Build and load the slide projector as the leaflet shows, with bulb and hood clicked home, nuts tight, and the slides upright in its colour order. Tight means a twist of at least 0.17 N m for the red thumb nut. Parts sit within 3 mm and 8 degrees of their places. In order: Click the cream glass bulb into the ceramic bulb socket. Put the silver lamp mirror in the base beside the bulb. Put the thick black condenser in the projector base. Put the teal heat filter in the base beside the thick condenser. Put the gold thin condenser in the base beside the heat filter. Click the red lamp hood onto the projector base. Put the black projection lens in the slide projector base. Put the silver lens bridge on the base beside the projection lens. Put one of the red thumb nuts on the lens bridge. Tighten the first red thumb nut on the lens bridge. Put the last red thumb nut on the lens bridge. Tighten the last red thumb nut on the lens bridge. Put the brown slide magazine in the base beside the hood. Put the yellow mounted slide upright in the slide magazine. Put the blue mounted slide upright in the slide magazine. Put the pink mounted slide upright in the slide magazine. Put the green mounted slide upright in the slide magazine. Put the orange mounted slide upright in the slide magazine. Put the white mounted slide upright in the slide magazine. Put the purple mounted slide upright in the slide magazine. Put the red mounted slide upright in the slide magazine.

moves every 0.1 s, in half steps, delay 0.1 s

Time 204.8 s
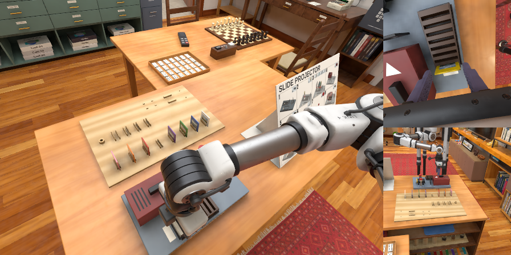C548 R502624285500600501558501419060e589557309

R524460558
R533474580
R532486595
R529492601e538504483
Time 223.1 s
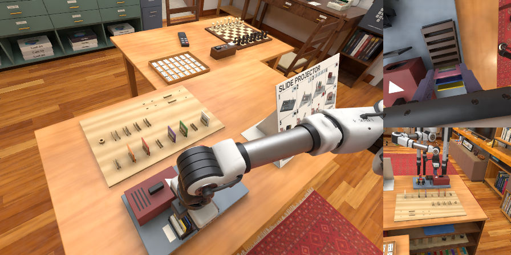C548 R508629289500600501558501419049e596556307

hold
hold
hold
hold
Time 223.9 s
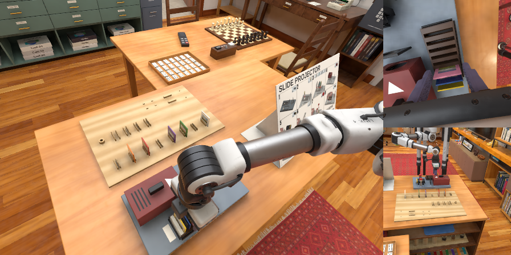C548 R508629289500600500558500419060e596557306

R500454509
R498446521
R497452550
R494464578e506488497
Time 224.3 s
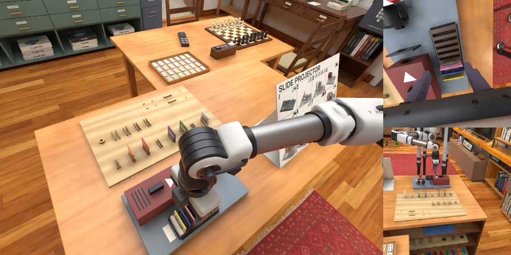C548 R507618293500600500558500419066e597552306

R492478597e500498500
R491490604e494502503
R491500604e483504507
R491506604e482508509
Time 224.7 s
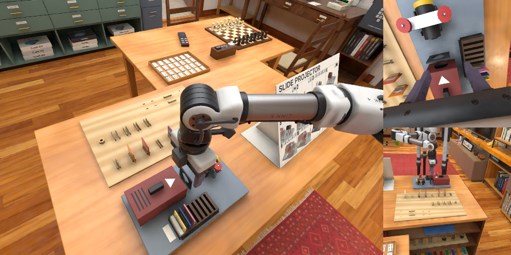C548 R506614314500600499558500419066e597550306

R491508605e477506510
R492508606e471510512
R491508605
R491508605
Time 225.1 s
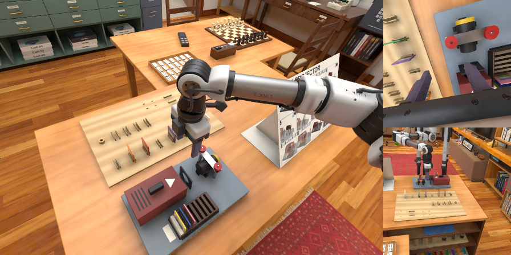C548 R504615337500600499558499419066e592552308

R491510601
R491510596
R492516586
R494522573
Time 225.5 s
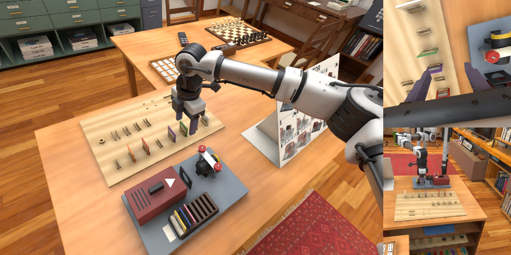C548 R502617358499600499558499419066e582554311

R494530551
R495536531
R499534515
R500526504
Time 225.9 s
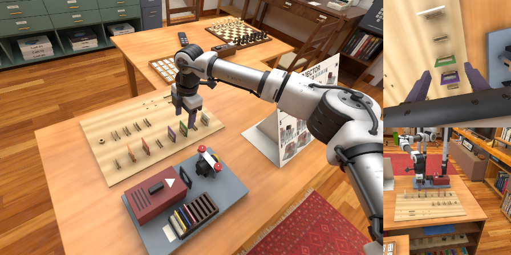C548 R502624368499600499558499419066e574558313

R500514500502498501500
hold
hold
R499510502501502498500
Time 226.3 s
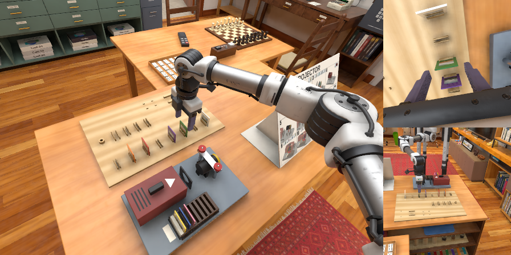C548 R502626368499600500559500419066e574560313

R499520502503502499500
R499526502
R501526503
R500524500
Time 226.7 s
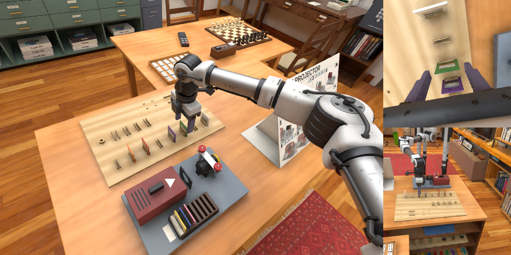C548 R502630368499600501558501419066e574561313

R500518500
R500508500
hold
R500500500500500500479
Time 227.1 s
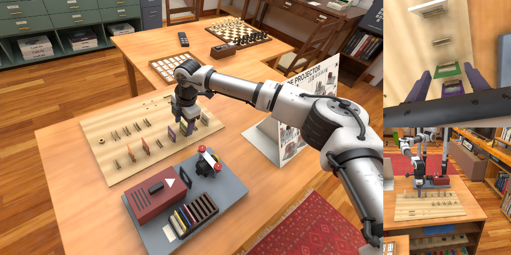C548 R502633368499600501558501419066e573563313

hold
hold
hold
hold
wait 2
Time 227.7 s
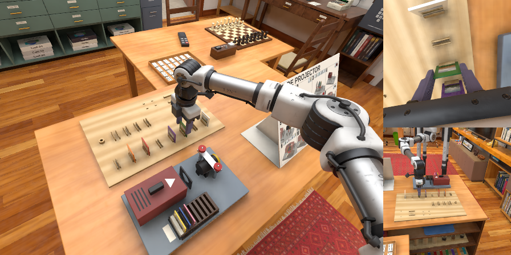C548 R502633368499600501558501419049e573563313

hold
R500484500500500500495
R499468497
R503452486
R505446469
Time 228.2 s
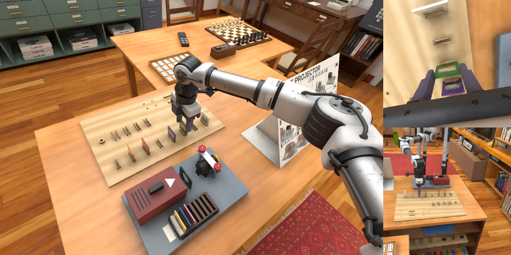C548 R501630368499600501558501419049e574561313

R506444445
R510450420
R511460404
R511470395
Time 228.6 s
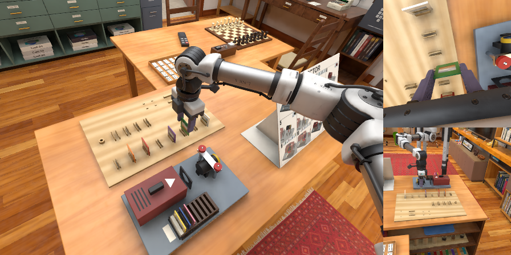C548 R503619357499600502558502419049e582554311

R512476394e547486484
R512480394e542490484
R513482392e535488484
R513482392e530488486
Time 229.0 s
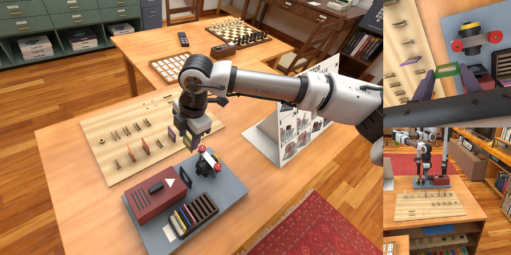C548 R505613334499600502558502419049e593550307

R513480392
R512482394497502501500
R512488394
R511496400
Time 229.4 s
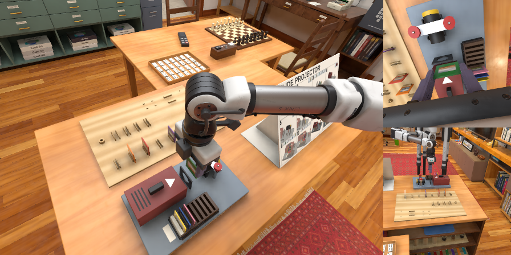C548 R508609311499600501558502418049e599547304

R508520419498500499500
R506542440
R503552463
R501548485
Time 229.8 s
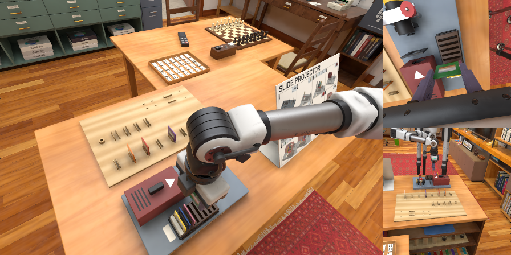C548 R510613293500600501558501418049e600547304

R500538496
R499526497
R500514500
hold
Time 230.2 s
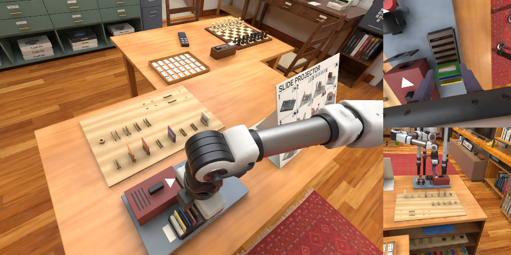C548 R510621291500600500558500418049e600552305

hold
hold
R500502500
R500506500
R501510498501500498500
